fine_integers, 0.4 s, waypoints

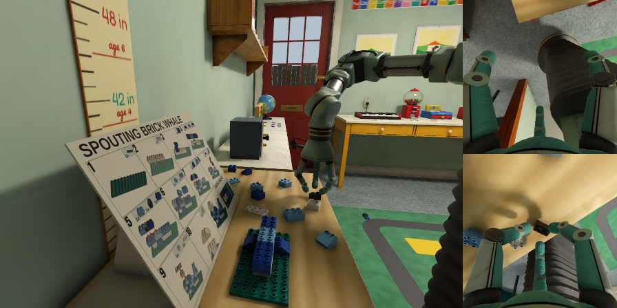R 417 -331 41, 0 0 -100, -99 -14 0, 34, tips 0 -25 147, 21 13 147, -21 13 146. L 345 111 325, 0 0 -100, 10 -100 0, 142, tips 0 82 147, 71 -41 147, -71 -41 147. Base. Camera 676 350 334, -1 -96 -27, -100 1 0
41661,-33085,4069,23685,-20623,17,3380,0,-2502,14676,2142,1252,14687,-2145,1260,14619,34467,11139,32532,31375,1543,-17,14210,0,8201,14657,7111,-4103,14653,-7107,-4103,14654,0,0,0

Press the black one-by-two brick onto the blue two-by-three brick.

41694,-33116,2175,23684,-20629,21,3409,0,-2476,14625,2132,1244,14691,-2158,1274,14598,34496,11135,32520,31374,1544,-24,14210,0,8202,14656,7111,-4103,14652,-7110,-4105,14652,-5,-5,3
